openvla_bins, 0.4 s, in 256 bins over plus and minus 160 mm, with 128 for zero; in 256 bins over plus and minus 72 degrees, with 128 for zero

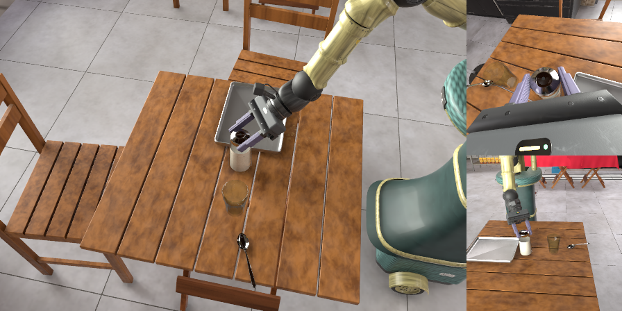R 13 -45 1044, -76 56 34, -33 -77 55, 54. Camera 944, 0 -58 -81

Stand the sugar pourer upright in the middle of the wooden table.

128 129 130 128 128 128 194
